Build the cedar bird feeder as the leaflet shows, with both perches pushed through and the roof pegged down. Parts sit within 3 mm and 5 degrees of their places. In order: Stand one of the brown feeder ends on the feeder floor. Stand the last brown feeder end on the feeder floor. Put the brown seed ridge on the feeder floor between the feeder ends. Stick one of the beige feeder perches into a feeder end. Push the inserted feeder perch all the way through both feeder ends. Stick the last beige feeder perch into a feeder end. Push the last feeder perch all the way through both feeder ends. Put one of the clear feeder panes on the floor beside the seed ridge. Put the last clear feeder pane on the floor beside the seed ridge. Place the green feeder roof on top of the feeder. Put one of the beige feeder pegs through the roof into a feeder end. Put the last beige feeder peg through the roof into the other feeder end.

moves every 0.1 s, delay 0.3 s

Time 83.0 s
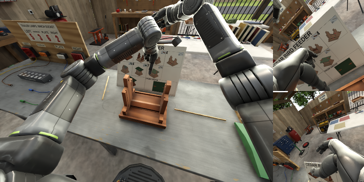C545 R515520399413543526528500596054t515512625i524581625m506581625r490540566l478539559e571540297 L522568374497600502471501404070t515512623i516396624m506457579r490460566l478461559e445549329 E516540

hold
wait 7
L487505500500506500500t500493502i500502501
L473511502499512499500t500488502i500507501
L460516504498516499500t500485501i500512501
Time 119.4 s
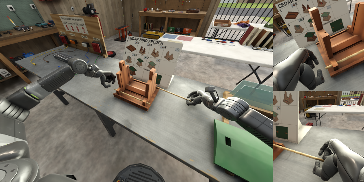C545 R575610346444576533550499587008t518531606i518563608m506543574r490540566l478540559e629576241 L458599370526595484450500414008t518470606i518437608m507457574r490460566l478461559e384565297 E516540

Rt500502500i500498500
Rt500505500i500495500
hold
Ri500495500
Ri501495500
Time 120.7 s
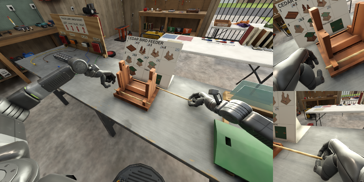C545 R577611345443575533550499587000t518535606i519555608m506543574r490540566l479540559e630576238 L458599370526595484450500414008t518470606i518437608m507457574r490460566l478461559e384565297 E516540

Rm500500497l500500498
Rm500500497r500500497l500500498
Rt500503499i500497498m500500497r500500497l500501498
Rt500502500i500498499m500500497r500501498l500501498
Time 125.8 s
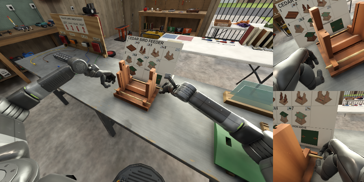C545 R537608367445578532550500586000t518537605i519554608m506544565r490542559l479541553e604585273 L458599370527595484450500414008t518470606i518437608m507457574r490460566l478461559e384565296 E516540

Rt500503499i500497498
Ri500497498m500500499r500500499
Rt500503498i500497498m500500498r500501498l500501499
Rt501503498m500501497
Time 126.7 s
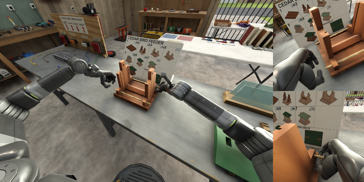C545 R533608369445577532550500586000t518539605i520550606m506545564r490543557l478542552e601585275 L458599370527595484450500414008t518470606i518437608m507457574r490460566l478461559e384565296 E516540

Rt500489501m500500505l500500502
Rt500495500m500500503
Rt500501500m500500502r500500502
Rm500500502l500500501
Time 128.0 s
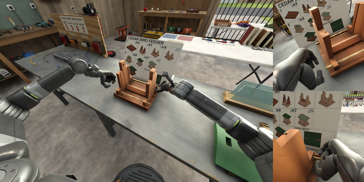C545 R535606369445577532550500586008t518530606i518564608m506543574r490540566l478540558e603584274 L458599370527595484450500414008t518470606i518437608m507457574r490460566l478461559e384565296 E516540

hold
hold
hold
Rt500497504i500503505m500500504
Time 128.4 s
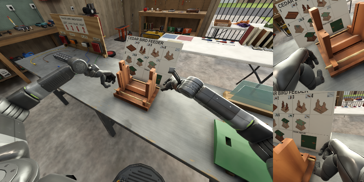C545 R540600366445577532550500586008t517531606i518564608m506543574r490540566l479539559e608580273 L458599370527595484450500414008t518470606i518437608m507457574r490460566l478461559e384565297 E516540

Rt500486514i500517515m499504521
Rt501474518i502531518m498525543
Rt499464513i504535511m499549546
Rt499470504i505525501m501558529
Rt497482499i505512498m502536509
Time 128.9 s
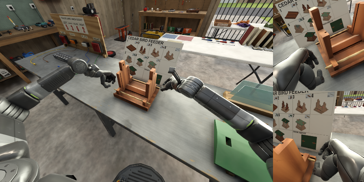C545 R540600366445577532550500586014t518527611i517569614m506543580r490540566l479539559e608580273 L458599370527595484450500414008t518470606i518437608m507457574r490460566l478461559e384565296 E516540

Rt498493498m502520500
hold
hold
Rm500502500
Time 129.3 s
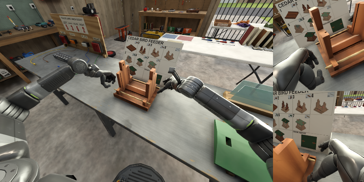C545 R540600366445577532550500586096t517490624i522603625m506599626r490540566l479539559e608580273 L458599370527595484450500414008t518470606i518437608m507457574r490460566l478461559e384565296 E516540

hold
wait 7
R515495501499500499500t500506502i500498501m500499500
R531491504499500498500t500513502i500493501m500493500
R545487506499501497500t500516501i500488501m500488500
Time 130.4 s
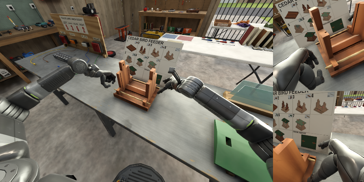C545 R540600366445577532550500586096t515488623i524606624m507606625r490540566l479539559e608580273 L458599370527595484450500414008t518470606i518437608m507457574r490460566l478461559e384565296 E516540

R550487506499501496500i500488500m500488500
R553485508498501495500t500509500i500489500m500488500e517481490
R553485508498501496500t500510500i500488500m500488500e515480491
R552486507498501496500t500514500i500488500m500488500
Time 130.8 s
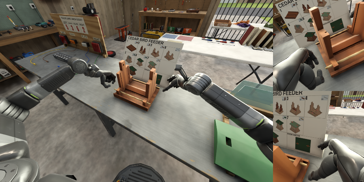C545 R548598367447579531550500586090t515496625i524601625m507602625r490540566l479539559e612577270 L458599370527595484450500414008t518470606i518437608m507457574r490460566l478461559e384565296 E516540

R553486506499501496500t500512500i500488500m500488500
R552485504499501495500t500510500i500488500m500488500
R553485501499501495500t500509500i500488500m500488500
R553484497498501496500t500509500i500489500m500488500
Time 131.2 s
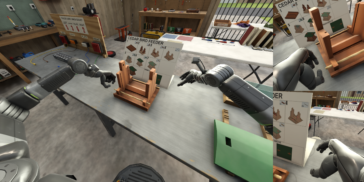C545 R572592371453583529552499586057t515512625i524583625m507585625r490540566l479539559e618570266 L458599370527595484450500414008t518470606i518437608m507457574r490460566l478461559e384565296 E516540

R552486493498501496500t500504499i500497499m500497499
R552484489499501496500t501518495i499491498m499491497r500501498l500500498e512486487
R551485485499501495500t500502500i500498500m500498500r500501500l500500501
R549485480498501495500t501512497i499493499m500493498r500500499l500500499
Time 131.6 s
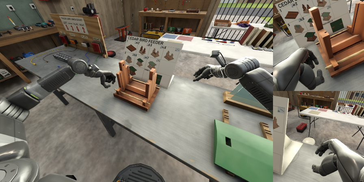C545 R593587372459587528553498585030t515524625i524569626m507570626r490540566l479539559e622565263 L458599370527595484450500414008t518470606i518437608m507457574r490460566l478461559e384565296 E516540

R547485476498501496500t499493502i501502501m500501501r500500501l500500501
R545485473498501496500t500495501m500501501
R543486470498501496500
R542486468499501495500t500497501
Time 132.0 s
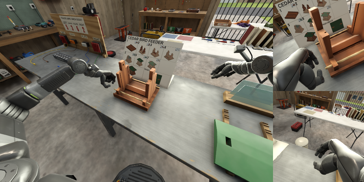C545 R614581366465590526553496584016t515533623i523564625m506564624r490541566l478539559e626560256 L458599370526595484450500414008t518470606i518437608m507457574r490460566l478461559e384565296 E516540

R542487466498501495500e511490473
R541488466498501496500
R541489466498501496500
R537493468498500496500
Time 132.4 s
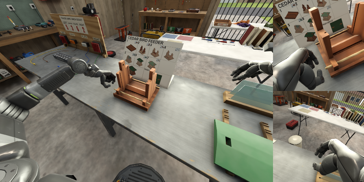C545 R633575355470592525554495584022t515529624i524565625m506565625r490540566l478539559e631557247 L458599370526595484450500414008t518470606i518437608m507457574r490460566l478461559e384565296 E516540

R533497472499500497500
R526505478499500498500
R520511482499501498500
R511509490
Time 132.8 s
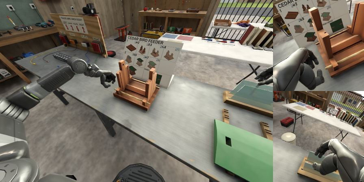C545 R650571341476594523555494583022t515528624i524565625m506565625r490540566l478539559e635554237 L458598370526595484450500414008t518470606i518437608m507457574r490460566l478461559e384565297 E516540

hold
hold
hold
R499498499
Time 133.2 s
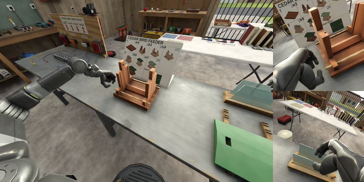C545 R658575334479595522555494583022t515528624i524565625m506565625r490540566l478539559e636555231 L458598370526595484450500414008t518470606i518437608m507457574r490460566l478461559e384565297 E516540

hold
R499498499
R499498499
hold
hold
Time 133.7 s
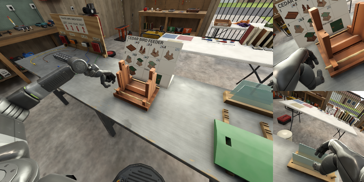C545 R658575334479595522555493583022t515528624i524565625m506565625r490540566l478539559e636555231 L458598370526595484450500414008t518470606i518437608m507457574r490460566l478461559e384565297 E516540

E492499
E469494
E435488
E402482
E379478
E372477
E382479
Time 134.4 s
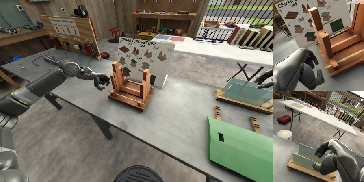C544 R648575349477595520547493588022t515528624i524565625m506565625r490540566l478539559e635555244 L444599365528595487458500409008t518470606i518437608m507457574r490460566l478461559e378566284 E510539

E409483
hold
hold
hold
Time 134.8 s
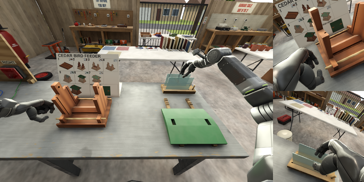C539 R574576403470595506499493600022t515528624i524565625m506565625r490540566l478539559e613556305 L388600320531595502507500400008t518470606i518437608m507457574r490460566l478461559e368567217 E481534

hold
hold
hold
hold
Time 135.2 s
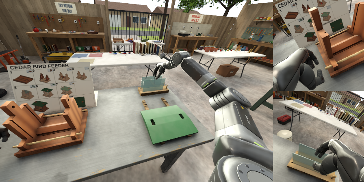C536 R541577413470595500480493598022t515528624i524565625m506565625r490540566l478539559e598557324 L374601297530595508526500403008t518470606i518437608m507457574r490460566l478461559e373568193 E470531

R501507499
R501516499501500500500
R501520499
R501517499
R501510499
hold
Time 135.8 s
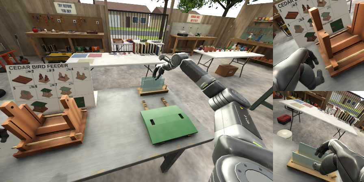C536 R541580414470595501480493598022t515528624i524565625m506565625r490540566l478539559e598558324 L374601297530595508526500403008t518470606i518437608m507457574r490460566l478461559e373568192 E470531

hold
Rt500503500i500498500m500497500
R500499499t500506500i500495500m500495500
Rm500495500
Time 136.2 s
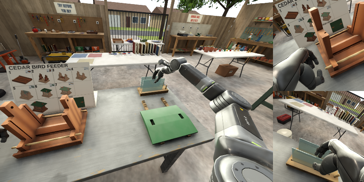C536 R541585414470595501480493598022t515528624i524565625m506565625r490540566l478539559e599560323 L374601297530595508526500403008t518470606i518437608m507457574r490460566l478461559e373568192 E470531

Rt500505500i500495500m500495500
Rt500505500i500495500m500495500
Ri500495500m500495500
Rt500505500i500495500m500495500
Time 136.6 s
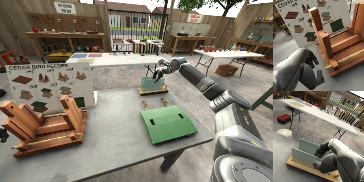C536 R541585414470595501480493598012t515533624i524561625m506561625r490540566l478539559e599560323 L373601297530595508526500403008t518470606i518437608m507457574r490460566l478461559e373568192 E470531

Rt500505500i499495500m500495500
Rt500505500i499495500m500495500
Rt500504498i499498499m500498498
Rt501511496i499496498m499495497r500500498l501500499
